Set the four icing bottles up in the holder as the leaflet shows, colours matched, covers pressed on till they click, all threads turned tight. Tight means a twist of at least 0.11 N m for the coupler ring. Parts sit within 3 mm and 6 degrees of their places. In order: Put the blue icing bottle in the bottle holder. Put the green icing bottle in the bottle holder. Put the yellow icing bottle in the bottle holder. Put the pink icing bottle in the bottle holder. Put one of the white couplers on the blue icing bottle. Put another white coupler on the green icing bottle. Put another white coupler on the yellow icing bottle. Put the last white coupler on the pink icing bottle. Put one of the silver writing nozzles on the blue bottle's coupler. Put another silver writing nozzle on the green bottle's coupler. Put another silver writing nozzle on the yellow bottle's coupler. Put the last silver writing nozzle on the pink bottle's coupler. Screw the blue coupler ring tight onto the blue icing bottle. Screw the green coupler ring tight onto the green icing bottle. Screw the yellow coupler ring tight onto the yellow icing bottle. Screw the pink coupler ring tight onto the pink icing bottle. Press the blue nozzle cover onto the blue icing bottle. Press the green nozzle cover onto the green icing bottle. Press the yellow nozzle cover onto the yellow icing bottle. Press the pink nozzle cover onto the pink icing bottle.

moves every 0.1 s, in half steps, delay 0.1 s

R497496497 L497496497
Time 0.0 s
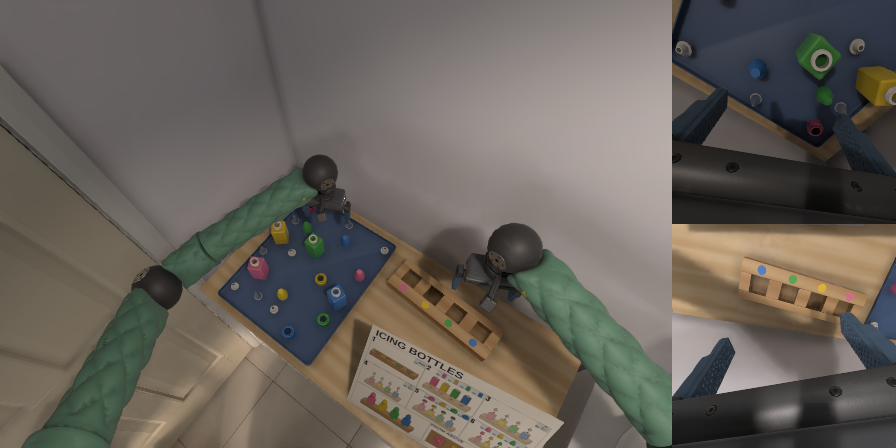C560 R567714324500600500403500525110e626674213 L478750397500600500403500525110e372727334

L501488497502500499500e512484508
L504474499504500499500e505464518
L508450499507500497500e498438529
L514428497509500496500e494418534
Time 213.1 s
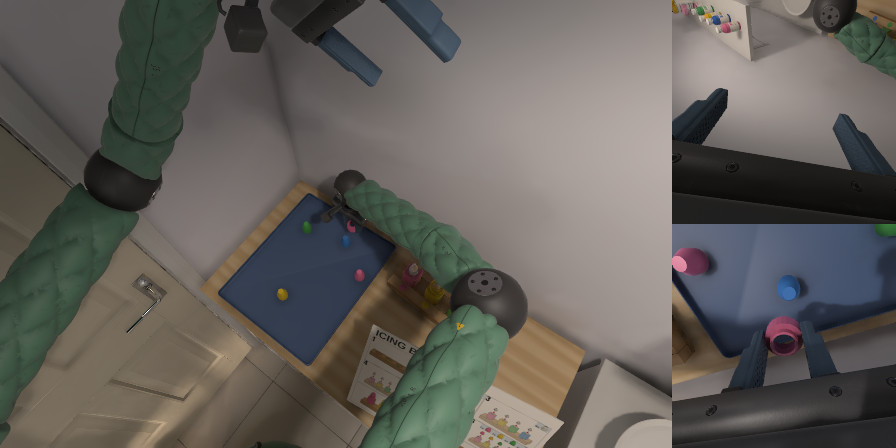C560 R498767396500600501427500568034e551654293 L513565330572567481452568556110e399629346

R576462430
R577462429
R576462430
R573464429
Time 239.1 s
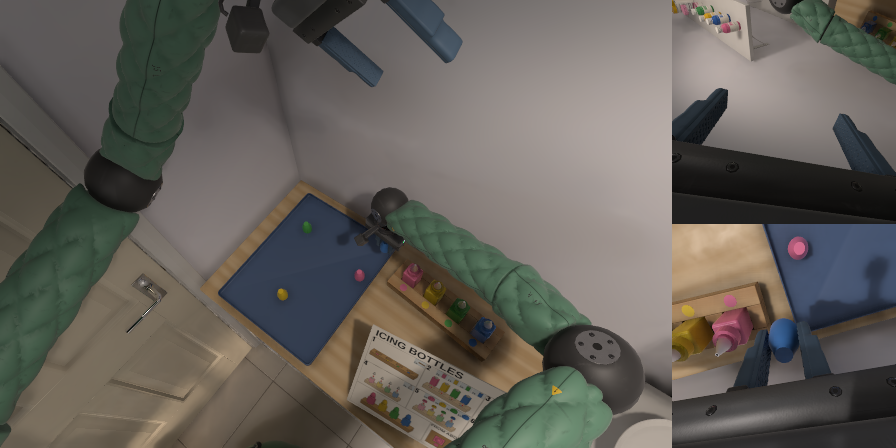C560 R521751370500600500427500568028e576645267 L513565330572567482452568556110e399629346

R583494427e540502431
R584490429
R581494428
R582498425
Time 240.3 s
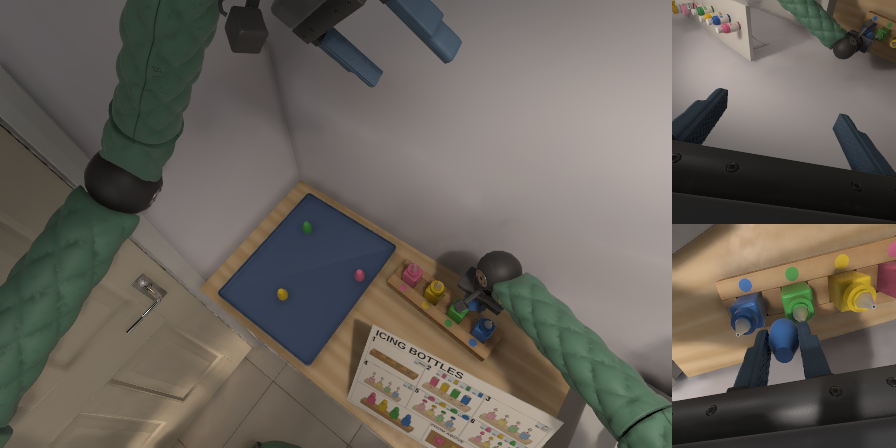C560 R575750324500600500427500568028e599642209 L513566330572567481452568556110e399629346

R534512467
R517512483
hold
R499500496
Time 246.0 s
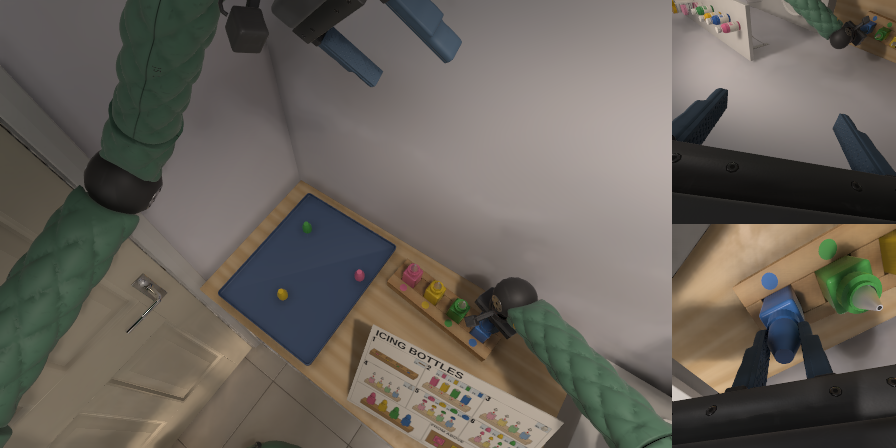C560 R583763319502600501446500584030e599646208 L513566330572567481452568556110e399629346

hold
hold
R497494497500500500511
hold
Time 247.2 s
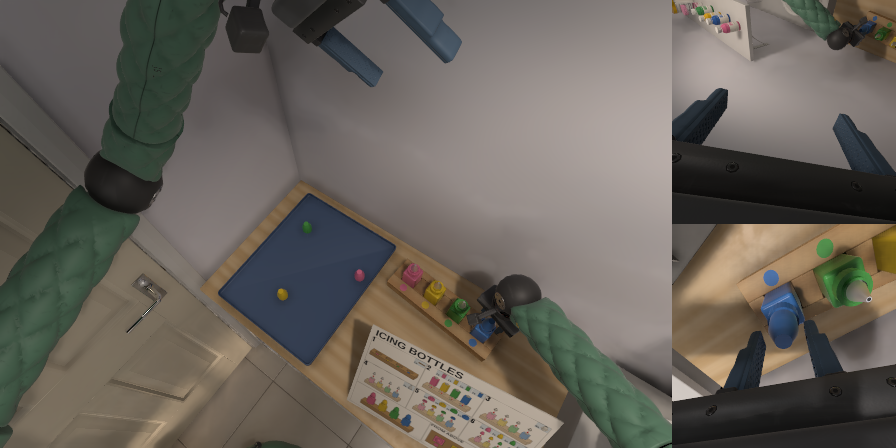C560 R583757319502600501446500584041e599644205 L513566330572567481452568556110e399629346

R448436533500498500503
R424472553500496500500e490492583
R414502561498494501500
R410518565498494501500
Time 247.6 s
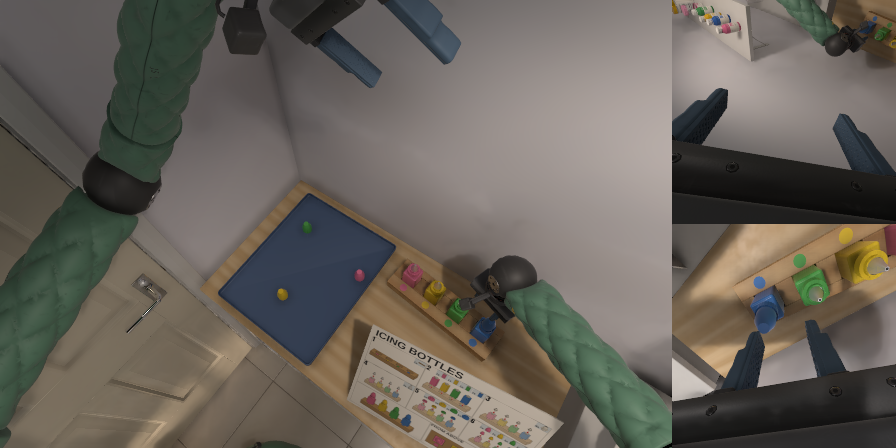C560 R574744325502600502445500584044e599641209 L513565329572567482452568556110e398630346

R408522562500496500500
R408520562500496500500e471512608
R406518561500494500500
R407516560500494500500
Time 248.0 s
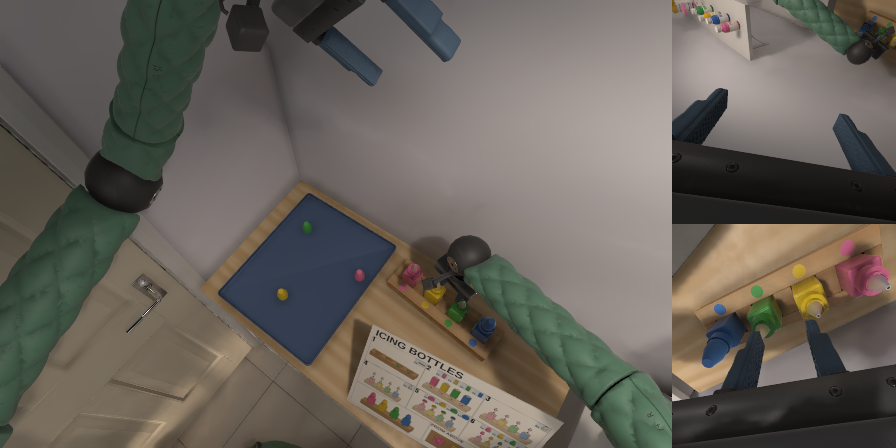C560 R556748339502600501442500582044e595642228 L513566330572567481452568556110e399629346

R408516562503494501500
R409520564
R410522561500496500500e447522607
R409520564500494500500
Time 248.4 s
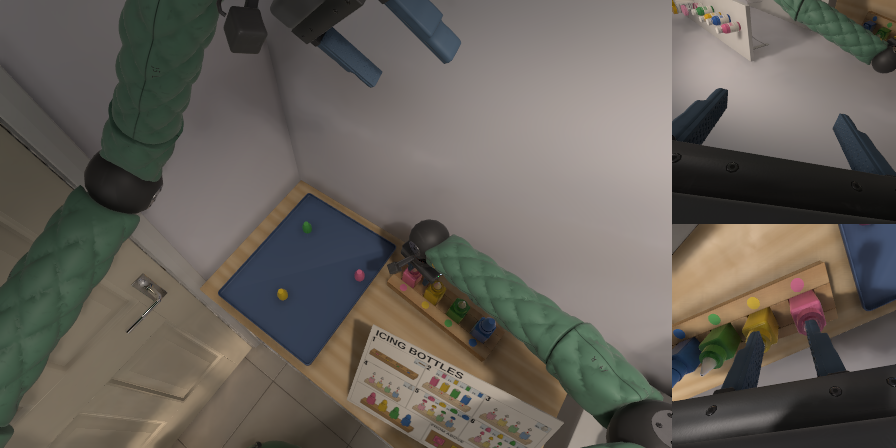C560 R537753352501600501439500579044e587645247 L513566330572567481452568556110e399629346

R409520563500494500500
R410520561500494500500
R410516561
R408518562501496502500e427532593
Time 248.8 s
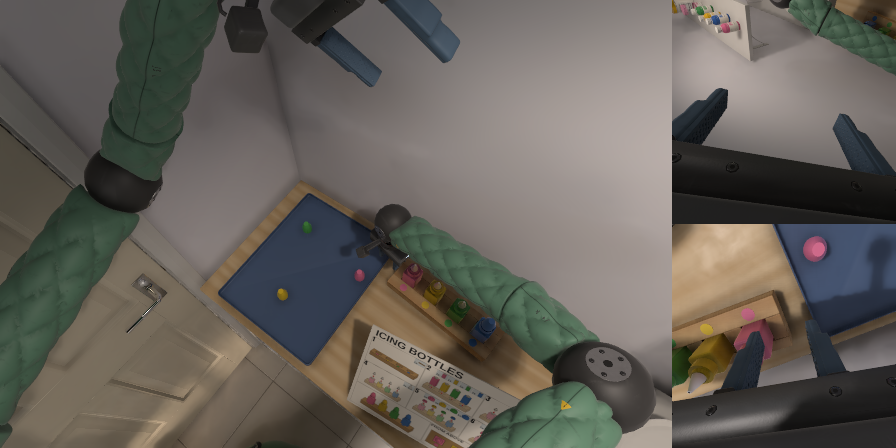C560 R519758365501600500436501577044e577649266 L513566330572567481452568556110e399629346

R408520562501494502500e423526590
R408518562502494499500e418532588
R408520562502496499500e417538580
R407518564500496500500
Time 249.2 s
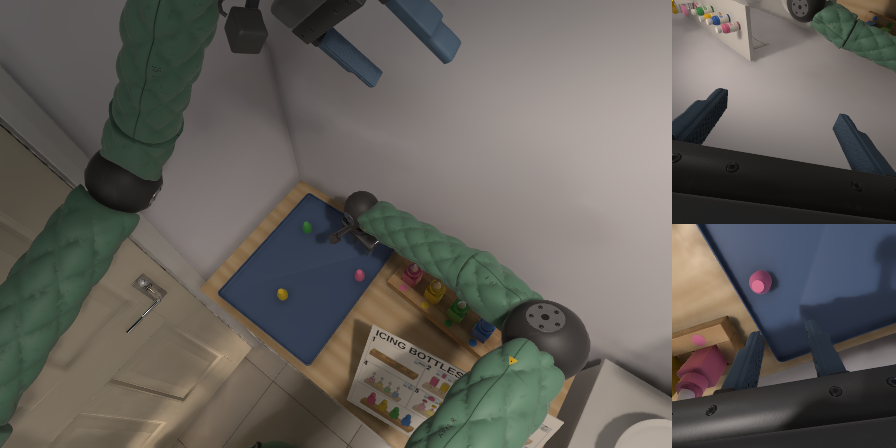C560 R500763379501600500433500574044e563652282 L513566330572567481452568556110e399629346

R410518561500494500500
R410518561502494499500
R410520561502494499500
R410520561500494500500
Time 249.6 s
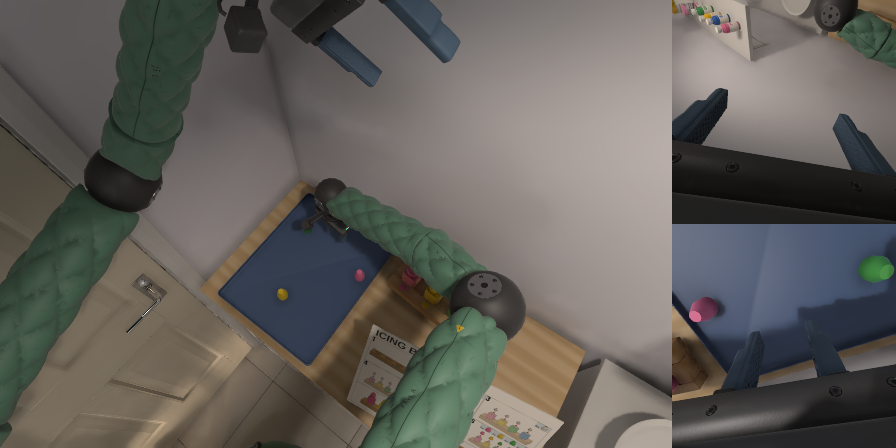C560 R481767392501600500430500572044e546658296 L513566330572567481452568556110e399629346

R412520560501494502500
R420524553501494502500
R435524543
R455522528
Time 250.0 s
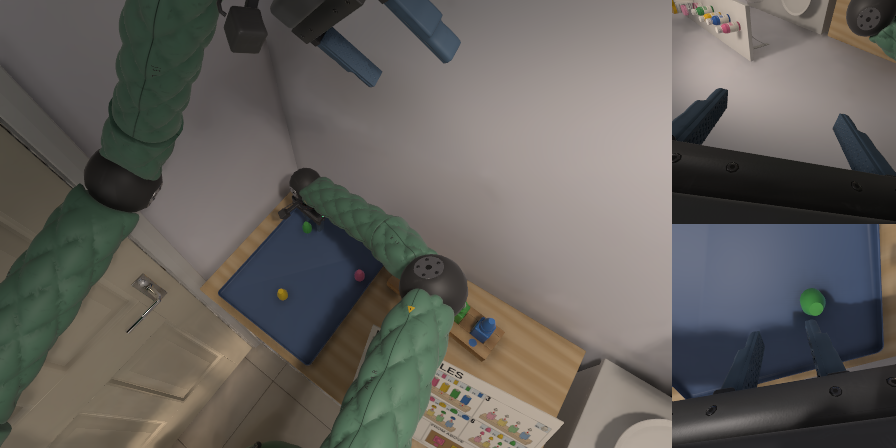C560 R464773405500600499428500569044e528665307 L513566330572567481452568556110e399629346

R475520514
R490510506
hold
hold
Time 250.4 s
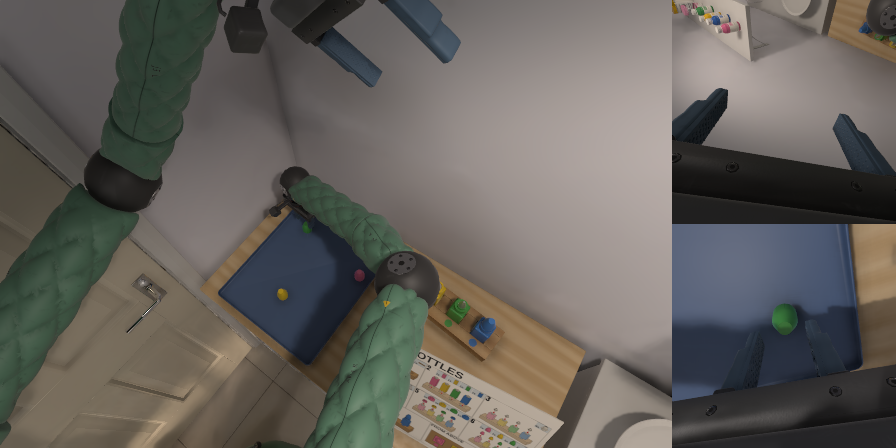C560 R458777410500600499427500569044e519669310 L513566330572567481452568556110e400629345

hold
R497514497
R497530497501500497500
R497544497
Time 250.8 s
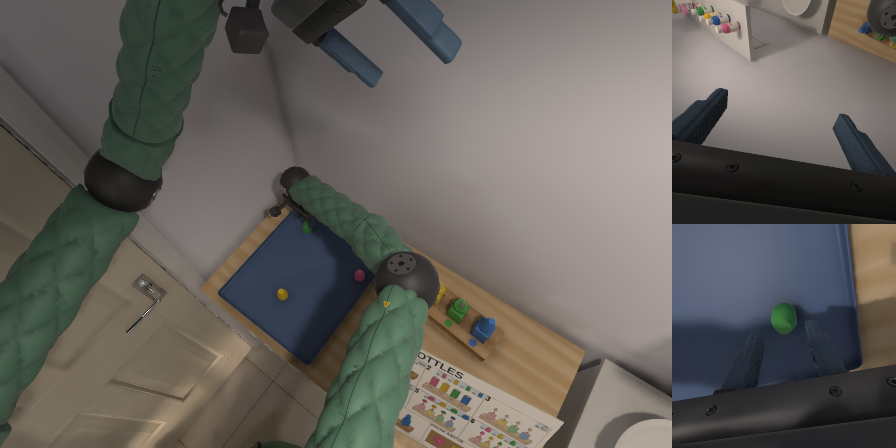C560 R458778410499600500427500569044e519670310 L513566330572567481452568556110e400629346

R497544499
R499538498
R499524498
R499510496
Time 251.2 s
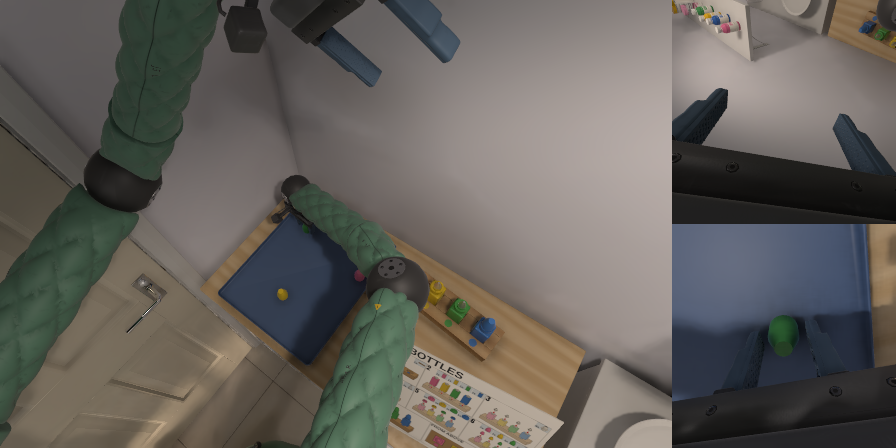C560 R458788410500600500427500569044e515676310 L513566330572567481452568556110e400629346

hold
R497496499
R497496499500500500475
hold
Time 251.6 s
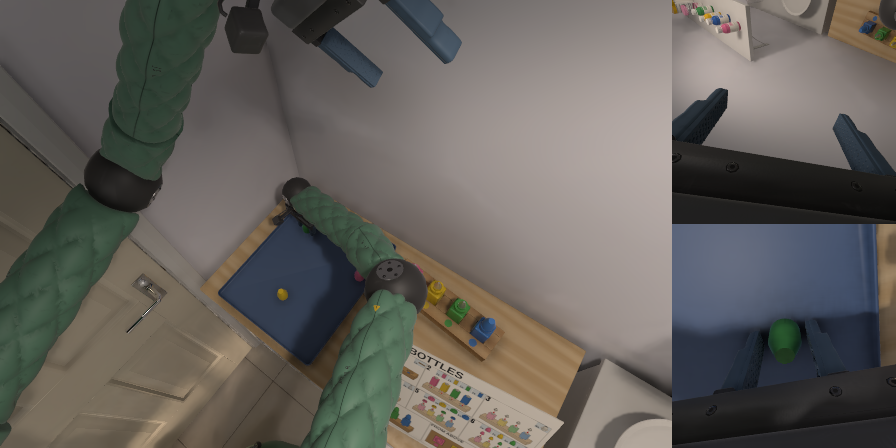C560 R458789409500600500427500569044e515677310 L513566330572567481452568556110e400629345

hold
hold
R499494498
R500480496
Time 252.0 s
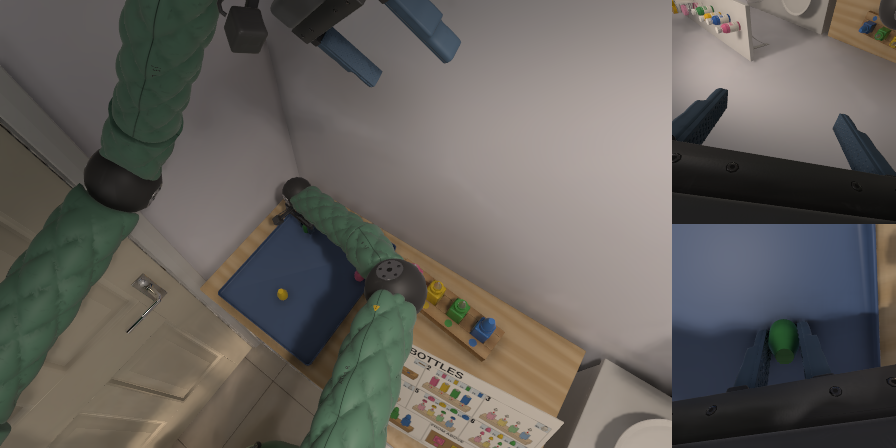C560 R458789409500600500427500569028e515677310 L513566330572567481452568556110e400629346

R507460491e501486504
R527440476
R549432461
R570440449
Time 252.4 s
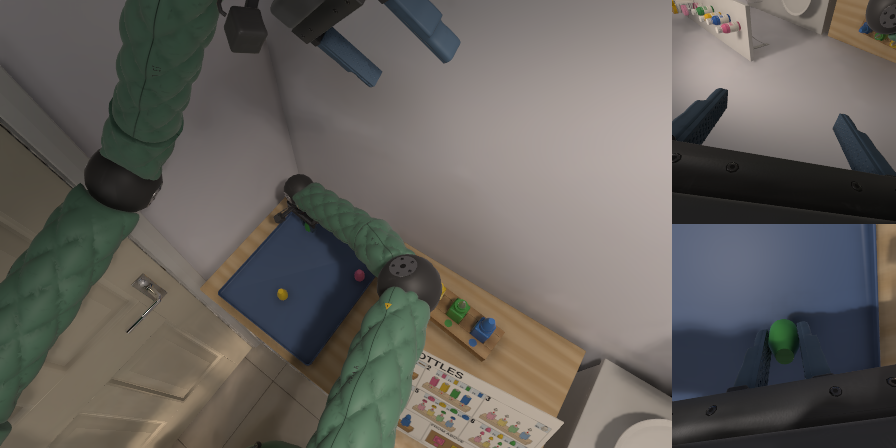C560 R462781407501600501427500569028e521671309 L513566330572567481452568556110e400629345

R582452440
R587462436
R583464438
R585464437
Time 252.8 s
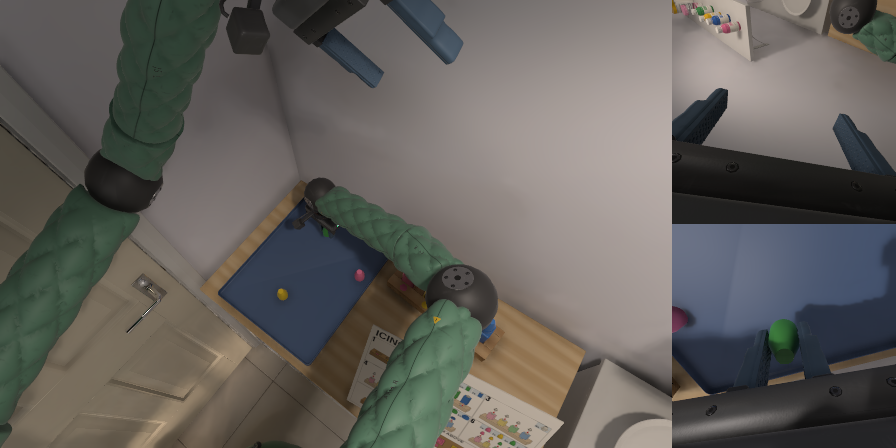C560 R478772395500600501427500568028e540662300 L514566329572567481452568556110e400629345

R585466437e571480445
R585466437e566478444
R585466437e562482444
R585466437e560484440
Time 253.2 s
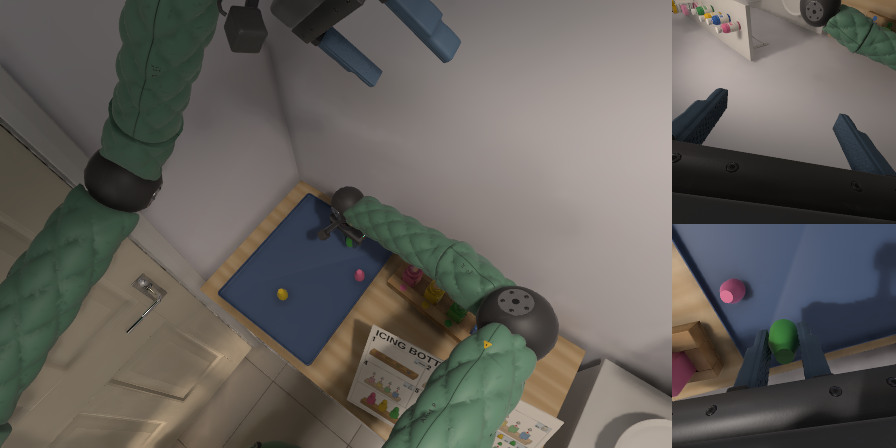C560 R497765382500600501427500569028e558655287 L513566330572567481452568556110e399629346

R585464437e559484436
R583466438e551486439
R587464436
R585464437
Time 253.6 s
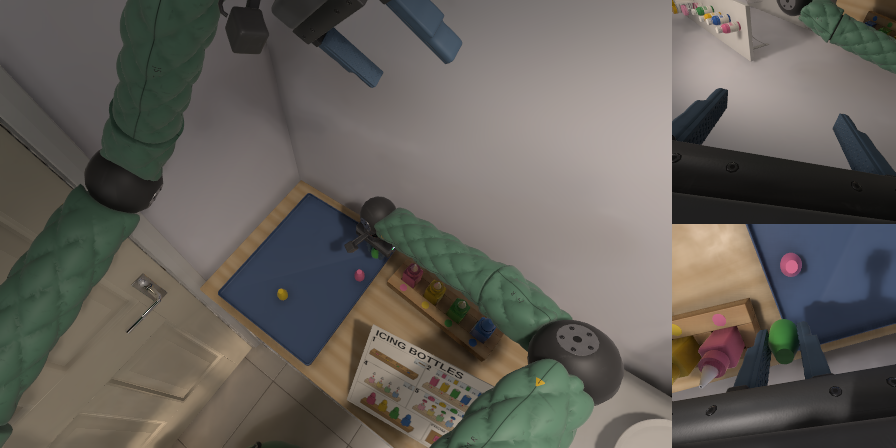C560 R515759369500600500427500568028e572650272 L513566330572567481452568556110e399629346

R583466438
R584466439
R587464436e539488429
R585464437e535484430
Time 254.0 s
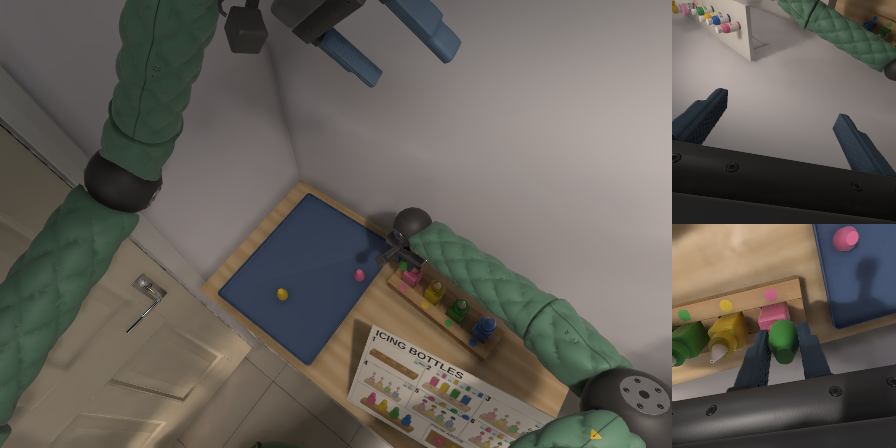C560 R533752357500600500427500569028e584646254 L513566330572567481452568556110e399629346

R583464438e533484429
R585466437
R584466439
R585478437
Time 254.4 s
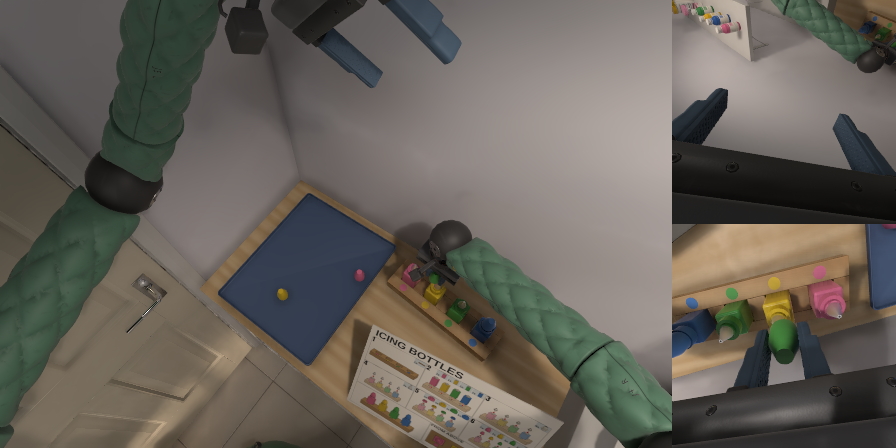C560 R551745344500600501427500569028e592641236 L513566330572567481452568556110e399630346

R581496438
R562522454e508510467
R540542470e500514496
R516542487
